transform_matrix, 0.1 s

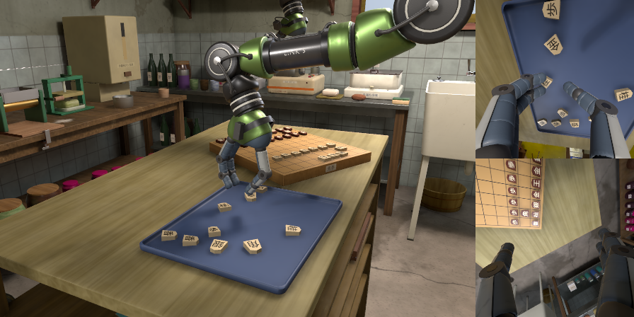R 745 -199 250, 26 0 -96, 96 -11 26, 126, tips 0 -75 146, 12 74 147, -12 74 147. L 515 336 59, 16 5 -99, -99 1 -16, 26, tips 0 22 145, 12 -21 146, -12 -21 146. Base. Camera 81 911 349, 58 -75 -31, -79 -61 -1
right matrix: 0.105 0.959 0.265 0.745 0.994 -0.110 0.004 -0.199 0.033 0.263 -0.964 0.250; gripper: 0.126; thumb: 0.000 -0.075 0.146; index: 0.012 0.074 0.147; middle: -0.012 0.074 0.147
left matrix: -0.005 -0.988 0.156 0.515 -0.999 0.013 0.051 0.336 -0.053 -0.155 -0.986 0.059; gripper: 0.026; thumb: 0.000 0.022 0.145; index: 0.012 -0.021 0.146; middle: -0.012 -0.021 0.146
base: 0.000 0.000 0.000

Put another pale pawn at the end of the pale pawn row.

right matrix: 0.105 0.959 0.265 0.745 0.994 -0.110 0.003 -0.199 0.032 0.263 -0.964 0.250
left matrix: 0.445 -0.890 0.098 0.502 -0.895 -0.439 0.072 0.386 -0.021 -0.120 -0.993 0.050; thumb: 0.000 0.021 0.145; index: 0.012 -0.021 0.147
